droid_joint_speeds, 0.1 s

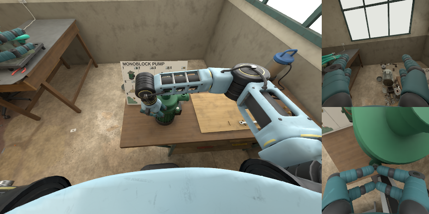R joints 82 14 -93 104 -104 92 20, 391 9 196, 9 -9 -99, -35 -93 5, 4, tips 19 -10 109, 19 10 109, -19 8 109, -19 -7 109. L joints -7 47 47 137 -128 60 -83, 477 426 527, 100 4 -7, 3 -99 -14, 112, tips 19 66 131, 19 -66 131, -19 -66 131, -19 66 131. Torso joints 769. Base. Camera 122 -3 675, 53 -4 -84, -8 -100 0

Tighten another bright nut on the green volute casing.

[0.00, 0.00, 0.00, 0.00, 0.00, 0.00, 0.00, 1.00, 0.000, 0.000, 0.000, 0.000, 0.015, -0.007, 0.000, 0.014, -0.010, 0.000, -0.014, -0.010, 0.00, 0.00, 0.00, 0.00, 0.00, 0.00, 0.00, 0.00, 0.000, 0.000, 0.000, 0.000, 0.000, 0.000, 0.000, 0.000, 0.000, 0.000, 0.000, 0.000, 0.000, 0.000, 0.000, 0.00]
